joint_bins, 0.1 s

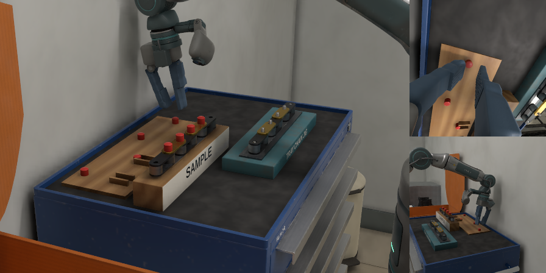R joints 13 56 57 -2 80 -99, 682 -163 59, -22 2 -98, -97 6 22, 24. Torso joints 253. Base. Camera 177 1174 558, 29 -88 -38, -95 -32 1

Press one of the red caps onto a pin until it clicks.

128 129 127 128 128 128 69 128 128 128 128
